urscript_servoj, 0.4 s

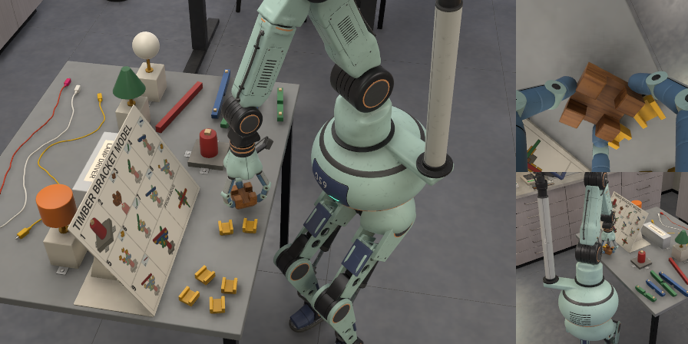R joints 5 12 136 2 22 -79, 309 -26 52, 1 0 -100, 31 95 0, 58, tips 0 -35 146, 33 17 146, -33 17 146. Torso joints 249. Base. Camera 955 967 1225, -42 -60 -68, -82 58 -1
servoj([0.0807, 0.2130, 2.3752, 0.0411, 0.3854, -1.3739])
rq_move(152)
set_thumb([0.000, -0.035, 0.146])
set_index([0.033, 0.017, 0.146])
set_middle([-0.033, 0.017, 0.146])
set_torso([0.249])
set_base([0.000, 0.000, 0.0000])

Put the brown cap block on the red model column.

servoj([0.3161, 0.0769, 2.3548, 0.0829, 0.5519, -1.4714])
rq_move(178)
set_thumb([0.000, -0.029, 0.144])
set_index([0.021, 0.012, 0.143])
set_middle([-0.021, 0.012, 0.143])
